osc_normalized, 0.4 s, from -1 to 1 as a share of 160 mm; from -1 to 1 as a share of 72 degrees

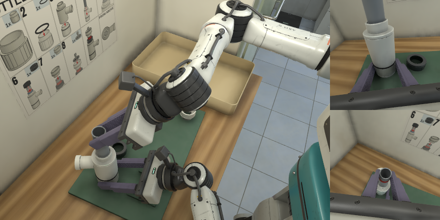R 597 -44 209, 69 3 -72, 4 -100 0, 30. L 593 -44 30, 90 -6 -42, -7 -100 0, 58. Base. Camera 423 278 711, 7 -65 -75, -98 -18 7

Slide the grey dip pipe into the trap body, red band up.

[-0.005, 0.000, -0.206, 0.000, 0.000, 0.000, 1.00, 0.000, 0.000, 0.000, 0.000, 0.000, 0.000, 0.25, 0.000, 0.000, 0.000]
